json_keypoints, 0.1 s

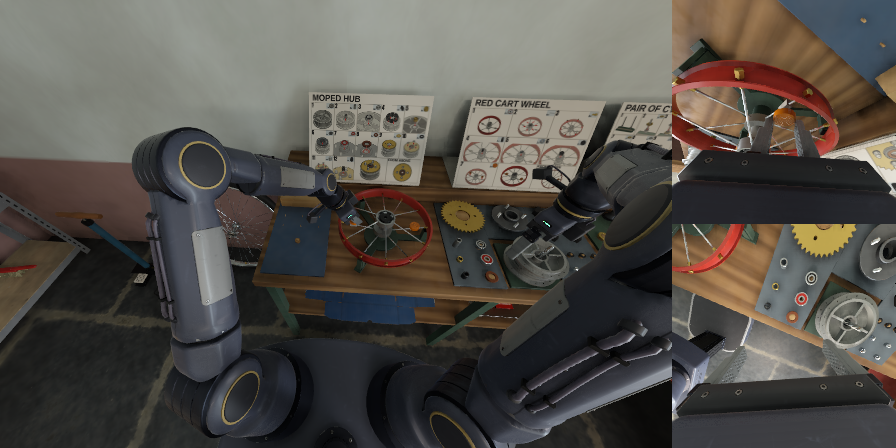R 388 -423 216, 0 0 -100, 50 -86 0, 110. L 539 -14 91, 26 -45 -86, 87 50 0, 30. Base. Head 5 52. Camera 48 6 679, 61 5 -79, 9 -100 0
{"right": {"points": [388.6, -423.6, 336.4, 355.8, -367.1, 216.6, 421.2, -479.2, 216.1]}, "left": {"points": [508.5, 40.2, 193.6, 561.0, -1.1, 90.8, 517.4, -26.1, 90.9]}, "base": [0.0, 0.0, 0.000], "head": [0.087, 0.906]}

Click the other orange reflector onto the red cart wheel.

{"right": {"points": [388.7, -423.5, 336.4, 355.9, -367.0, 216.6, 421.3, -479.1, 216.1]}, "left": {"points": [507.3, 40.6, 189.8, 547.1, -8.1, 87.1, 529.0, -18.5, 87.1]}, "base": [0.0, -0.1, 0.000]}
